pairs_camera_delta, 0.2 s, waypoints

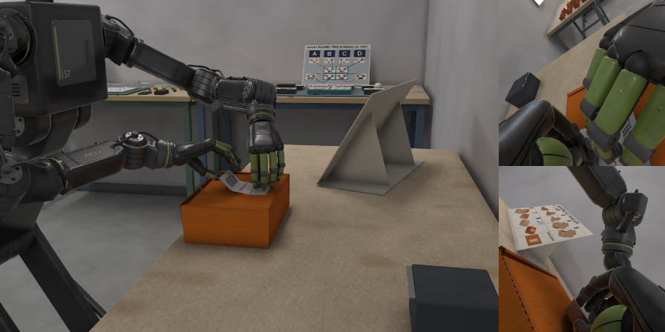R -54 24 1209, 69 68 24, 63 -73 27, 15, tips 12 45 122, 22 74 126, 5 76 124, -13 73 122, -27 69 109. L 21 38 1190, 4 99 16, -6 -16 99, 0, tips 15 -58 118, 22 -46 123, 5 -48 123, -13 -51 122, -27 -53 109. Base. Camera 434, -2 -97 -25

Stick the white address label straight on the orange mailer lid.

R: position x=+0 y=+2 z=+1 rotation rx=+2.0 ry=-2.4 rz=+9.1 grip=-1 thumb thumb_x=+0 thumb_y=+0 thumb_z=+0 index index_x=+1 index_y=+0 index_z=+0 little little_x=-1 little_y=+0 little_z=+0 | L: position x=+0 y=+5 z=+3 rotation rx=+0.4 ry=-0.1 rz=+0.2 thumb thumb_x=+5 thumb_y=-18 thumb_z=-12 index index_x=-3 index_y=+14 index_z=-8 middle middle_x=+0 middle_y=+7 middle_z=-4 ring ring_x=+0 ring_y=+0 ring_z=+0 | base forward=+0 left=+0 turn_left=+0.0
